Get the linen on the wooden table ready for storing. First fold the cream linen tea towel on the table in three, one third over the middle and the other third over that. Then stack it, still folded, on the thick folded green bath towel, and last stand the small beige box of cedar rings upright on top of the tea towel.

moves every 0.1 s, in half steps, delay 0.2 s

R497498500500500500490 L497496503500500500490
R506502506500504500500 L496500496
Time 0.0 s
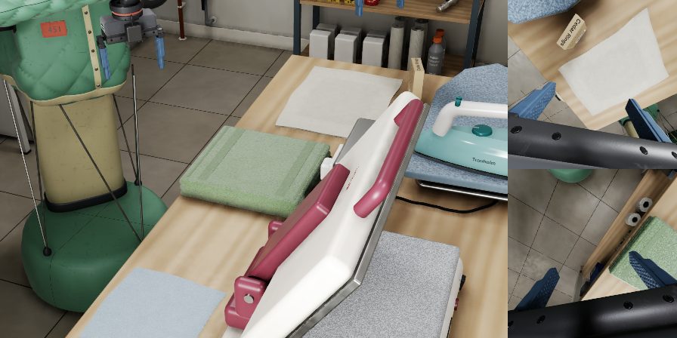C534 R430677616500600500591500541110e308638586 L575676694500600500409500459110e537645813

R520508514500512500500 L494508486
R537516522500522500500 L493516476
R551522528500530500500 L491524466
R561528535499534499500 L491528458
R564530538499536499500e579498511 L490530453
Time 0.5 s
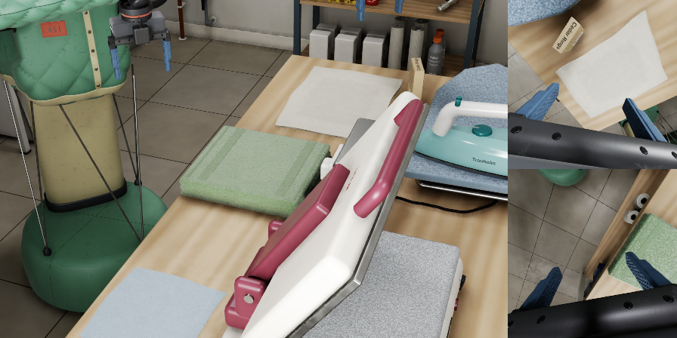C534 R436680619500600500595500530100e313638586 L574678690500600500409500459100e537642811

R565530539500538500500e579496513 L490530453
R564526535500538500500 L490528456
R563528536499536499500 L490528456
R565530536500538497500 L490528453
R565528536500536497500 L491530455
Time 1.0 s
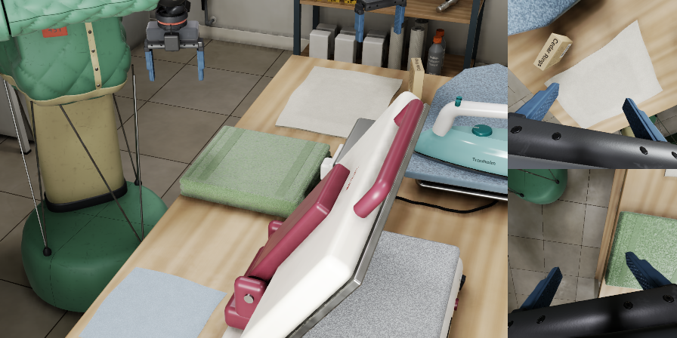C534 R453688628499600500600501497100e331637590 L572687678500600500409500459100e538633801

R567530538500538500500 L490528453
R564530538500538500500 L491530455
R565530539499538499500e581508529 L490530453
R565528536499538499500e581508532 L490530453
R564528535499536499500e578512532 L490528456
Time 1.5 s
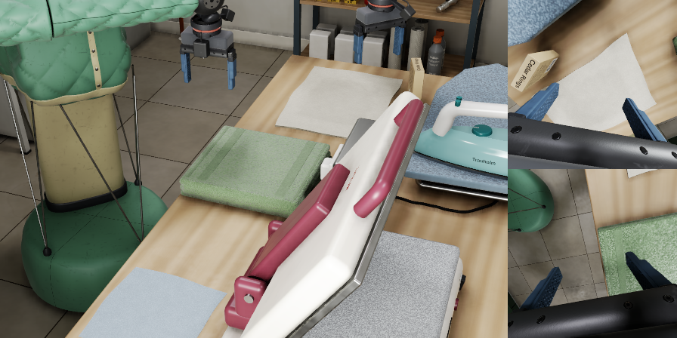C534 R471697638499600500593501464100e350638595 L571696666500600500409500459100e538626789

R565528536500536497500e580518533 L491528455
R565530536500536497500e580518536 L491530455
R561530535500536500500 L491532458
R563534536500538500500 L491532458
R563540536499538499500 L491540458
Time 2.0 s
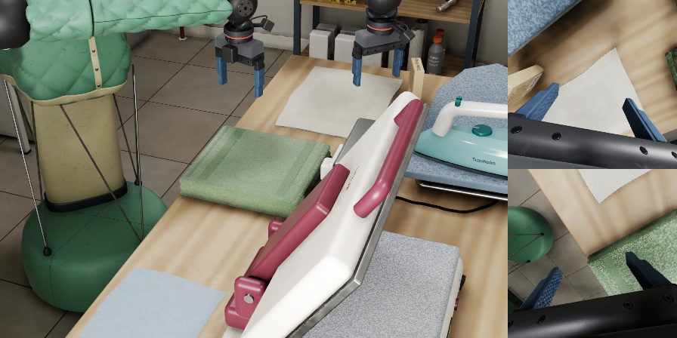C534 R489705647500600500576500435100e368638603 L569705653500600500409500459100e538622775

R564550538500536497500 L490548453
R561554535500534497500 L490554453
R554554531500530500500 L490552459
R543544525500524500500 L493544470
R533536521499518499500 L494534477
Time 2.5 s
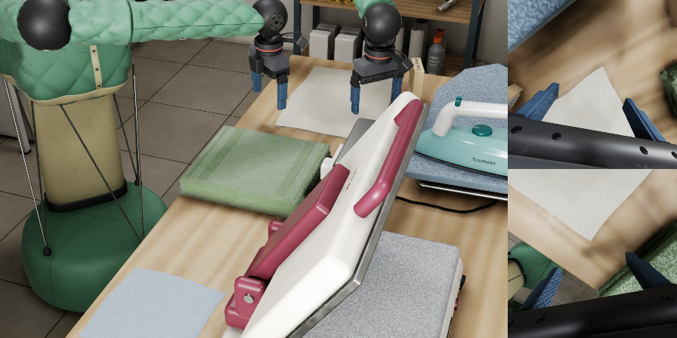C534 R505718656499600500551500414100e385644613 L568718641500600501409500459100e539622761

R517522511499512499500 L496520487
R506508506 L494506494
R499498501
hold
hold
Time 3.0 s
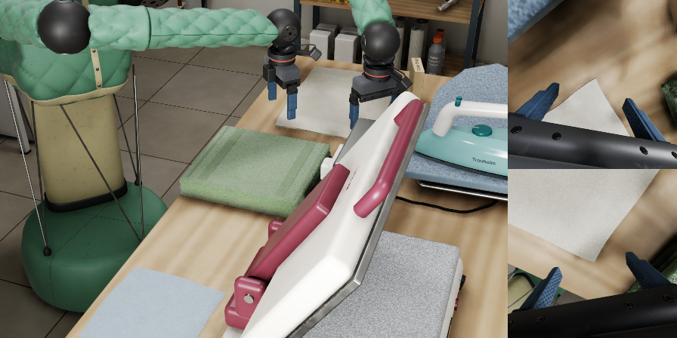C534 R512725659499600500541500409100e393648618 L567725637500600500409500459100e539624753

hold
hold
R496494501 L497492503
R496492501
hold
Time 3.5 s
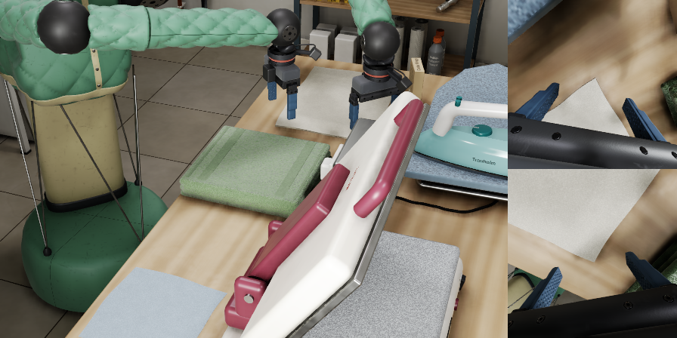C534 R512725659499600500541500409100e393648618 L567725637500600500409500459100e539624753

hold
L497496503
R496500501 L497498503
R496512501 L496510501
R496528501 L496526499
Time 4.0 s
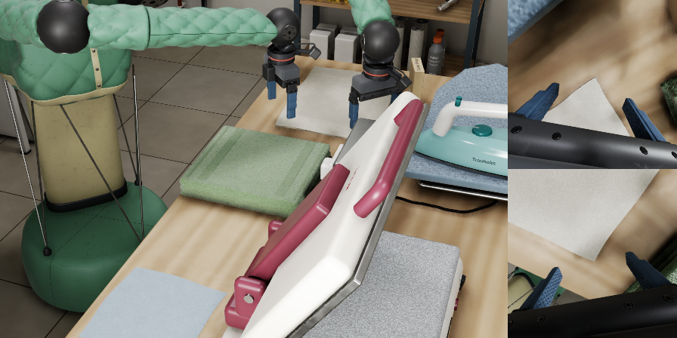C534 R512725659499600500541500409100e393648618 L567725637500600500409500459100e539624754

R496542501501500499500 L497540497
R494546500 L499544499
R494544500 L497542500
R496532501 L496532501
R497520503 L496520501
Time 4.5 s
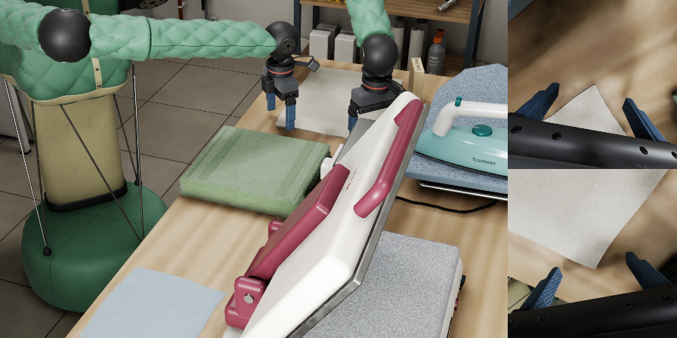C534 R511734659500600500541501409100e394653617 L567734637500600500409500459100e540627751

R496510501 L497508503
L497506503
R497508500 L499506501501498499500
hold
L499506501
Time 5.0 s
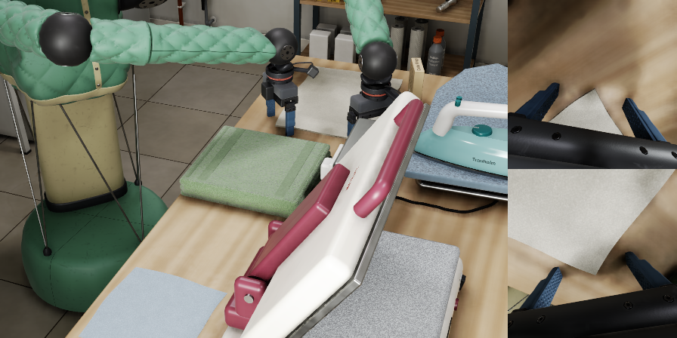C534 R511737659500600500541500409100e394655617 L566738637500600500409500459100e540628750

hold
hold
hold
hold
R497506500
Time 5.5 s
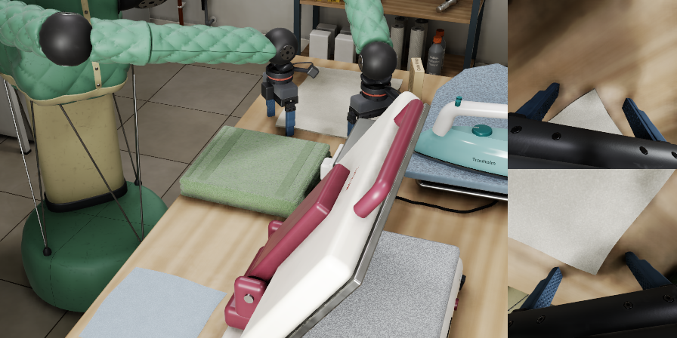C534 R511737659500600500541500409100e394655617 L566738637500600500409500459100e540629749

hold
hold
hold
L499504501
hold
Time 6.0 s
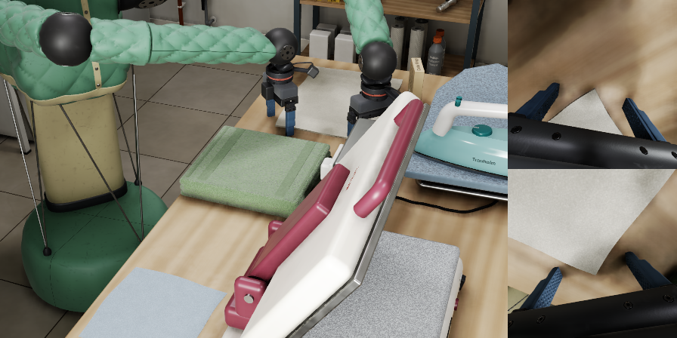C534 R511737659500600500541500409100e394655617 L566738637500600500409500459100e540629749

hold
R497504500
hold
hold
R497502500500500500460 L499504501500500500460
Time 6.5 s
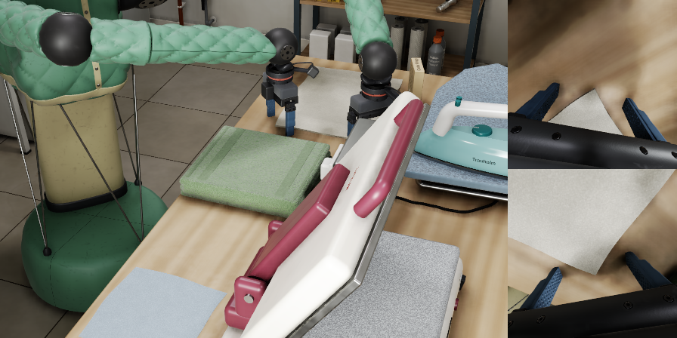C534 R511737659500600500541500409100e394655617 L566738637500600500409500459100e540629749

R497502500500500500460 L499504501500500500460
R497502500500500500460 L499504501501500499460
L499504501500500500460
L500504503500500500460
L500504503501500499460
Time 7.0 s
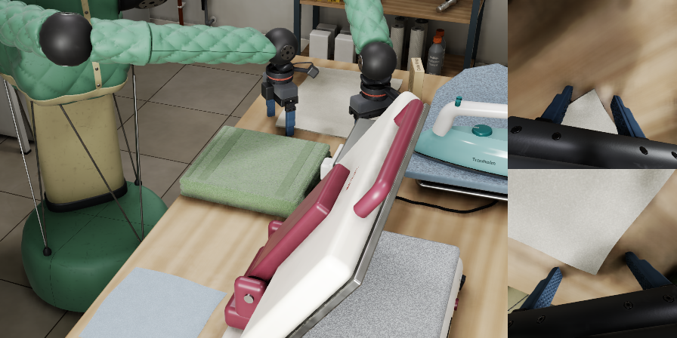C534 R511737659500600500541500409100e394655617 L566738636500600500409500459058e540628749

R497504500500500500460 L494504500500500500490
R497502500500500500460 L500504503500500500495
R499502501500502500460 L500504503
R497502503500500500490
R497502503500500500490 L500504503500500500495
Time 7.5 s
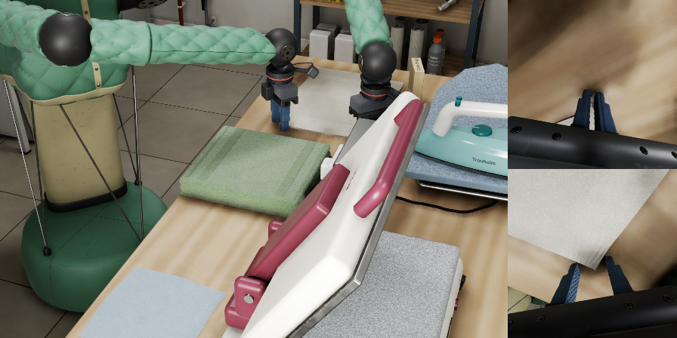C534 R511737659500600500541500409030e394655617 L566738636500600500409500459015e540629749

R497502503500500500490
R499502504500500500490
R499502504500500500491
R499502501500500500495
R497502503500500500492 L500504503
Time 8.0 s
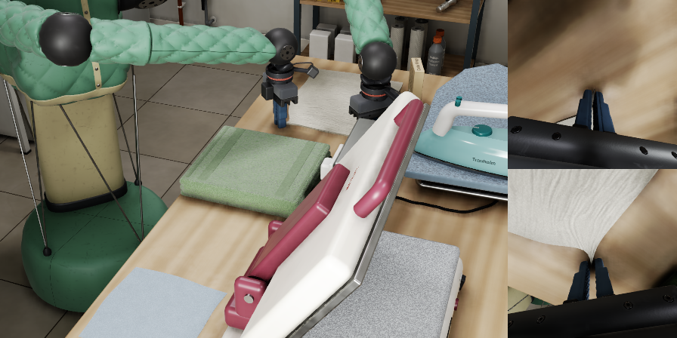C534 R511737659500600500541500409011e394655617 L566738636500600500409500459005e540629749

R497502503500500500495
hold
hold
hold
hold
